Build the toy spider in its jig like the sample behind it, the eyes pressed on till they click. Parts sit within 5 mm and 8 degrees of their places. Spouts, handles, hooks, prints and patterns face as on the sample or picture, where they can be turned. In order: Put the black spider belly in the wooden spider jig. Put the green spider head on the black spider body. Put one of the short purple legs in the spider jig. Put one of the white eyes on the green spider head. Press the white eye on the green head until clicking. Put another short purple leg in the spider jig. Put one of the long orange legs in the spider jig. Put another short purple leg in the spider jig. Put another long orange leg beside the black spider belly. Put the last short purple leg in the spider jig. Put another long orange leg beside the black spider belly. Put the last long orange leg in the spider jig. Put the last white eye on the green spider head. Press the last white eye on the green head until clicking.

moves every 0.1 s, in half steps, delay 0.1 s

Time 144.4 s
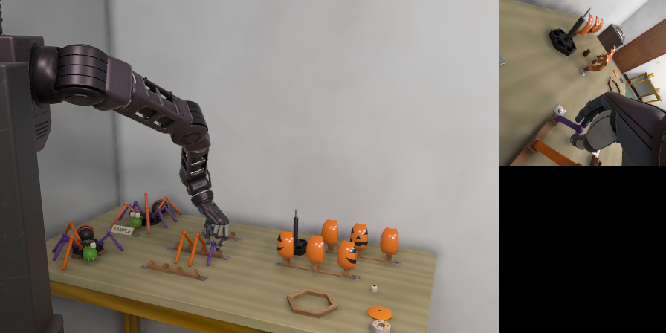C514 R476639580481597488591513461017t512525605i520554605m505554605r492534555l482533550e463548544

Rt500506500i500494500m500495500
Rt500506500i500494500m500495500
Rt500501500i500499500m500495500
Rt500501499m500495500
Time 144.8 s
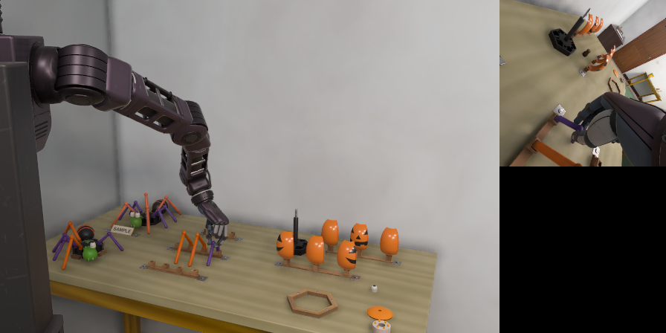C514 R476639580481597488591513461007t512529606i521549606m505549606r492534555l482533550e463548544

Rt501508498i499495499m500499499
Rt501514496i499493498m500498498r500500498l500500498
Rt501513496i499494498l501500498
Rt500511497r500500497
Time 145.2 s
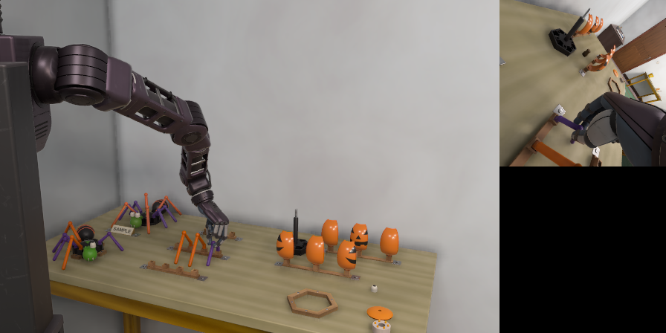C514 R476639580481597488591513461006t513530605i521549606m505548605r492534555l482533549e463548544

R499494499i498493498l501500498
R499488499t501509497m500496498r500500498
R499484499
R497480497r500500498l500500498
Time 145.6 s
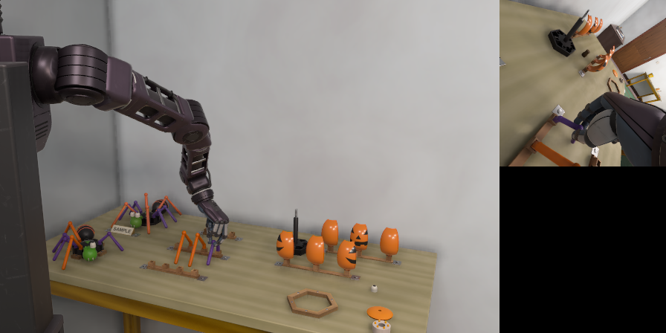C514 R477638580481597488591513461006t513530605i520549606m506548605r492534552l483533547e464547544

R497474497
R497472497
R497470497t501510497i499494498r500501498l500501499
R497472497e512474505
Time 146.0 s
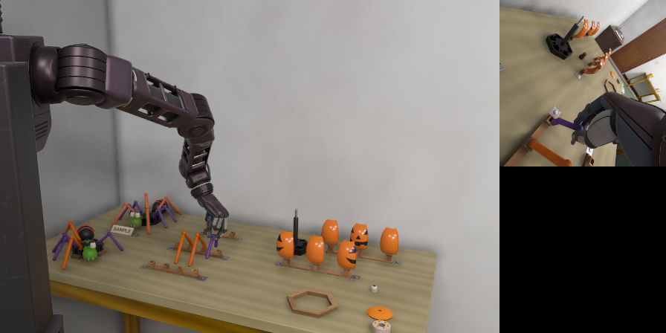C514 R476633580481597488591513461006t512530605i520549606m506548605r492534550l482533545e467544543

R498482496
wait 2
R499498499
R497496500500498500500
R490480502499486499500
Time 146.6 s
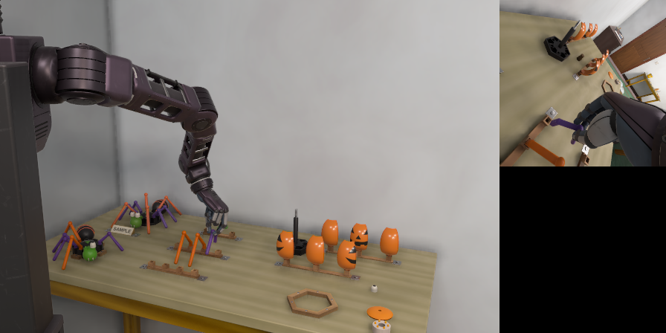C514 R476630580481597488591513461006t512530605i520548606m506548605r492534549l482534545e469540543

R480464504499470499500
R472456507500462497500t503510497r499501499l500501499
R464458511500460497500e506460505
R455460511500460497500e497456513
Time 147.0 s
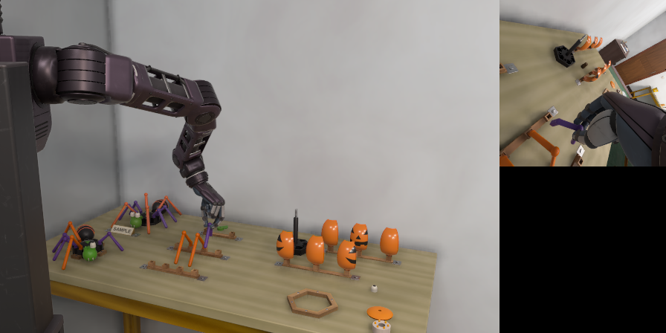C514 R473624581484598484597512477006t512530605i520548606m506548605r492535549l482534545e472535543

R450462514499460499500e491462516
R446466516499460499500
R443472516499460499500
R440476516500462497500
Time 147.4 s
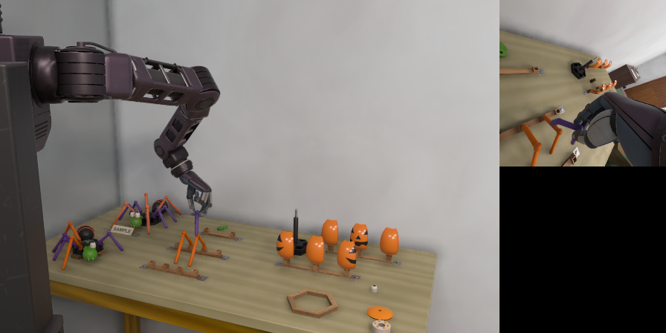C514 R464617584491598480599511506006t512530605i520548606m506548605r491535548l482535544e470528546

R437480517501460499500
R437484517501460499500
R437488517500460500500e470488522
R436490518501460499500
